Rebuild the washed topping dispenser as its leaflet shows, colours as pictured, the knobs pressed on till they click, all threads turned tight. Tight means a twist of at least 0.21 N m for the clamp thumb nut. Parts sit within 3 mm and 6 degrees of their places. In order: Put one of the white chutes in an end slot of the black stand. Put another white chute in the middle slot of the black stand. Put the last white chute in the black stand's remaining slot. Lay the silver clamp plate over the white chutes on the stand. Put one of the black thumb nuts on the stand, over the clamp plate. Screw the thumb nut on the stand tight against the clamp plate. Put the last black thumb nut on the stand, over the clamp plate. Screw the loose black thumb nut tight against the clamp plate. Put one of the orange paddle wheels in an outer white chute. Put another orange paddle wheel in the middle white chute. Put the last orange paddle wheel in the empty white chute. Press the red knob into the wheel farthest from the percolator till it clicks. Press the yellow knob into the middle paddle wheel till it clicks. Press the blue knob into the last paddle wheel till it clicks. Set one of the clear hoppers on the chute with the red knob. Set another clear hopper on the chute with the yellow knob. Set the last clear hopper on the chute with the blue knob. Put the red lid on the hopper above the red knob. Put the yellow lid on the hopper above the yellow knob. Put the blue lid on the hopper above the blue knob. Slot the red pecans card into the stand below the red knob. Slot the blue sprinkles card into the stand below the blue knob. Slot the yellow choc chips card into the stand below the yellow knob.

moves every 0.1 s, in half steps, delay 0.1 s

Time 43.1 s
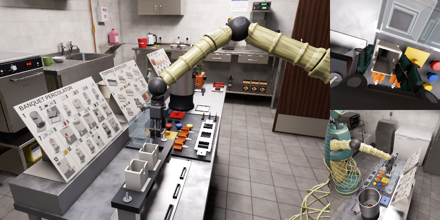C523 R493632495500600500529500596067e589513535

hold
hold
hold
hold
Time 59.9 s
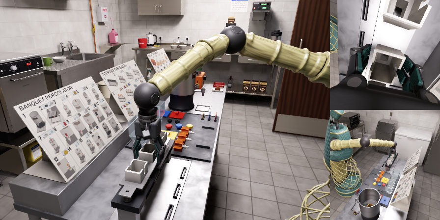C523 R487620424501600500404501529076e572523499

R500522500
R500518500
R501514498
R500508500
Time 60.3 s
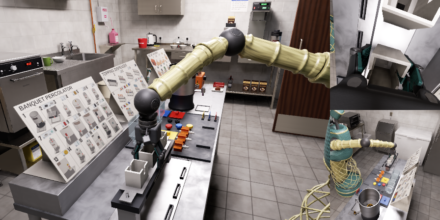C523 R487624424501600500404501529076e571526498

R500502500
hold
hold
R502502501500500500512
hold
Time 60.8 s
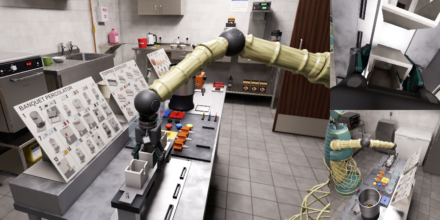C523 R487625424501600500404501529076e571526498

R500500500
hold
hold
hold
R500486500e501498504
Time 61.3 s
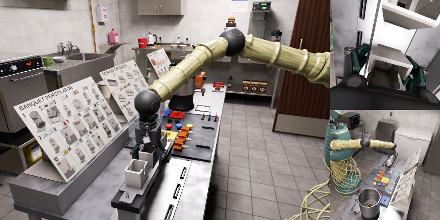C523 R487625424501600500404501529088e571526498

R500470500e504490507
R501450502e509476506
R503436505500502500500e512466508
R504424516500504500500e516460517
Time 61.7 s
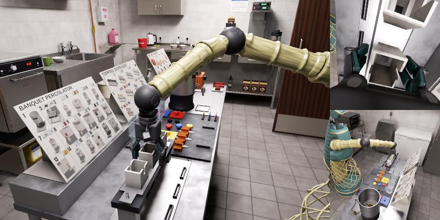C523 R487619424501600500404501529088e572523499

R509418529500508500500e521454529
R514428547500512500500
R516446562500516500500
R520470580501520498500
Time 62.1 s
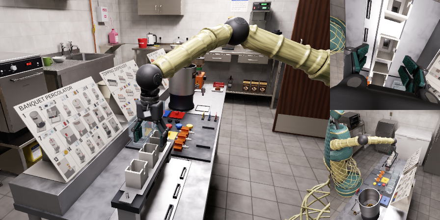C523 R489601432500600500407500536088e579511508

R522488595499524498500e534478574
R524506602499526498500e535488578
R525518604500526500500e535492576
R527522605502526501500e536494574
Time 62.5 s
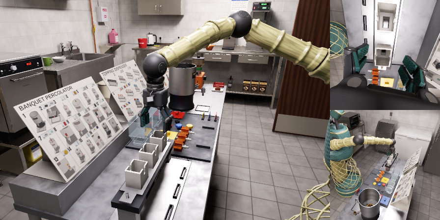C523 R493600452500600500415501552088e586507524

R526520602501526498460e537496570
R527522605501526498460e538498566
R527524605501528498460e540500565
R525524604500528500469e541500563
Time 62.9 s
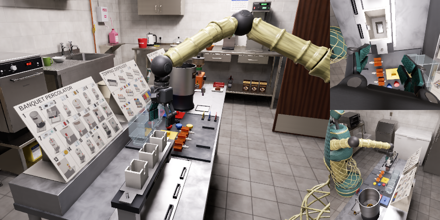C523 R499605475500600500427500568060e595507539

R525522604500526500500e541500561
R525520604502526501500e542504559
R527522605502526499500e542506557
R527524605501526498500e543506553
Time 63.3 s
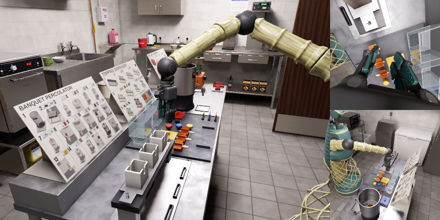C523 R504610498500600500442500581042e604507553

R526524602500528500500e542508551
R525522604500528500500e543510549
R525520604500526500500e543510547
R528522603502526501500e542512545
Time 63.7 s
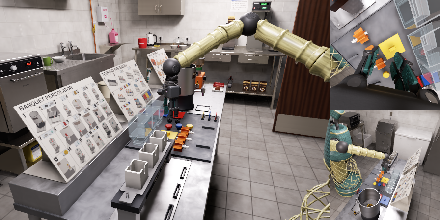C523 R510615521500600499460501591042e613509564

R528524603502528499500e540514542
R526524602501528498500e539514540
R525526604500526500500e537518539
R524532596502524501500e534520534
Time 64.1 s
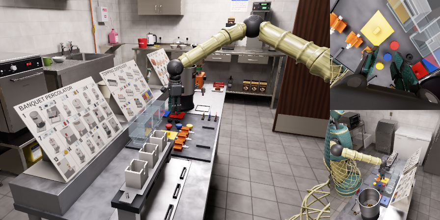C523 R516620543501600499479501598042e622513573

R522538585502522501500e526522528
R517542567502518501500e517522521
R515544552500512500500
R509540534500508500500
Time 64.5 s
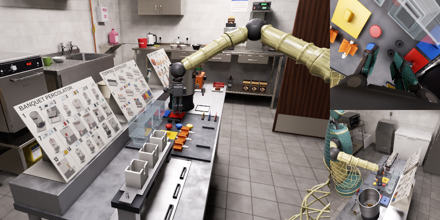C523 R519628559500600500493500600042e626517577

R505534520502506501500
R502524507
R500514500
R500504500
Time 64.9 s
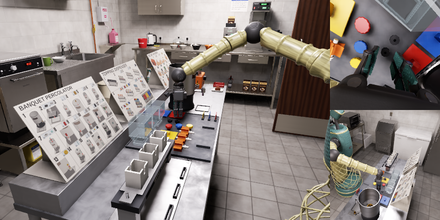C523 R521636564500600500497500600042e626520579

hold
R501498498
hold
hold
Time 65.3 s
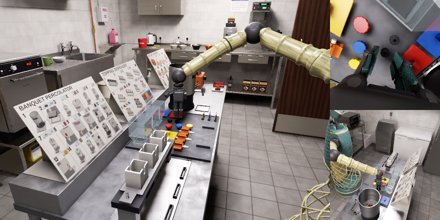C523 R521636564500600500497500600042e626520579

hold
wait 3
R500516500
R500534500500502500500
R500540500e489524501
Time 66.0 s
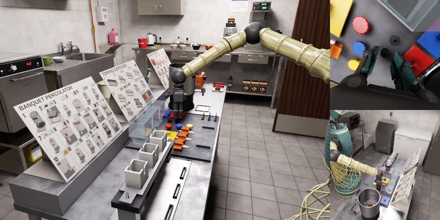C523 R521640565500600500498500600042e624522578

R500536500
R501526498
R501516498
R501506498
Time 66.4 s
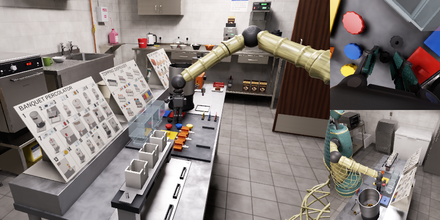C523 R521646565500600500498500600042e623525578

hold
R500498500500500500474
hold
hold
